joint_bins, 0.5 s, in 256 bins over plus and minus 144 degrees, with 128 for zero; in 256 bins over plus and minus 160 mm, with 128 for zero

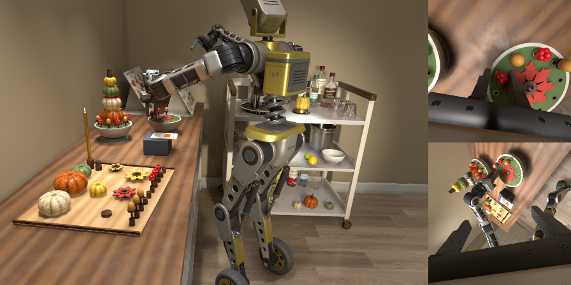R joints 87 26 -57 53 -65 96 -134, 557 -97 395, -12 75 -65, -26 -65 -71, 110. L joints 60 30 -59 68 58 -83 16, 579 215 108, 17 -5 -98, -25 -97 0, 32. Torso joints 439. Base. Camera -742 1089 520, 66 -67 -34, -71 -71 4

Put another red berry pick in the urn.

128 128 128 128 128 128 128 255 129 127 127 127 127 127 128 75 128 128 128 128
